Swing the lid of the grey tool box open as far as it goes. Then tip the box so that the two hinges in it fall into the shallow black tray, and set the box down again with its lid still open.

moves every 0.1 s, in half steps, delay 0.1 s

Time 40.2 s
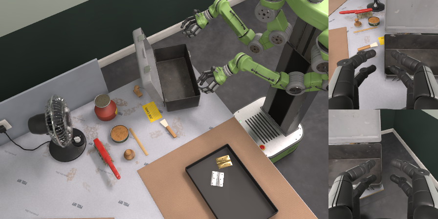C558 R510869615419557486483500598030t519477647i518524647m482523646r482477647e615876590 L528869514419557486483500599029t519522647i518477647m482477646r482523647e648862508

hold
hold
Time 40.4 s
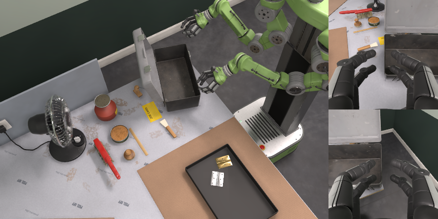C558 R510869615419557486483500598030t519477647i518524647m482523646r482477647e615876590 L528869514419557486483500599029t519522647i518477647m482477646r482523647e648862508

done
